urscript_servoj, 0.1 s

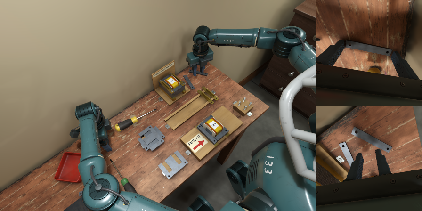R joints 91 28 -101 61 -84 82 -130, 593 -216 37, -1 1 -100, -31 -95 0, 28. L joints 88 34 -100 53 -84 80 87, 602 308 13, -1 -2 -100, 93 -36 0, 104. Torso joints 291. Base. Camera 143 298 787, 47 -28 -84, -61 -78 -9
servoj([1.5899, 0.4935, -1.7584, 1.0638, -1.4584, 1.4274, -2.2717]) # right
rq_move(189) # right
servoj([1.5296, 0.5974, -1.7406, 0.9287, -1.4625, 1.3994, 1.5212]) # left
rq_move(13) # left
set_torso([0.291])
set_base([0.000, 0.000, 0.0000])

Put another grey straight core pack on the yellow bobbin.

servoj([1.5287, 0.6004, -1.7392, 0.9318, -1.4619, 1.3964, 1.5212]) # left
rq_move(55) # left
set_base([0.000, 0.000, 0.0001])
